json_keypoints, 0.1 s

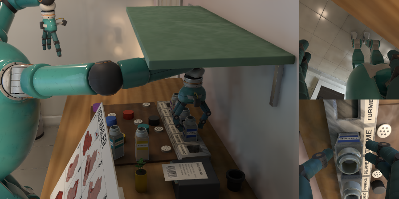R 485 -555 92, 1 2 -100, -88 48 0, 53, tips 0 -36 145, 12 35 147, -12 35 147. L 321 196 219, 0 0 -100, 0 -100 0, 126, tips 0 75 145, 12 -74 147, -12 -74 147. Base. Camera -227 -1267 617, 55 73 -40, 80 -60 0
{"right": {"points": [483.7, -556.4, 212.0, 516.6, -572.1, 92.0, 452.5, -537.0, 92.1], "thumb": [0.0, -35.5, 145.1], "index": [11.5, 34.7, 146.6], "middle": [-11.5, 34.6, 146.7]}, "left": {"points": [321.0, 196.2, 339.3, 321.0, 123.2, 219.3, 321.0, 269.3, 219.3], "thumb": [0.0, 75.1, 145.4], "index": [11.5, -74.1, 146.5], "middle": [-11.5, -74.1, 146.5]}, "base": [0.0, 0.0, 0.000]}

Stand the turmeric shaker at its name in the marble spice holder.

{"right": {"points": [478.6, -566.0, 217.7, 512.3, -582.4, 97.6, 446.1, -546.1, 97.9], "thumb": [0.0, -36.7, 145.1], "index": [11.5, 35.9, 146.6], "middle": [-11.5, 35.9, 146.7]}, "left": {"points": [321.0, 196.2, 339.1, 321.0, 123.2, 219.1, 321.0, 269.3, 219.1]}, "base": [-0.1, 0.0, 0.000]}
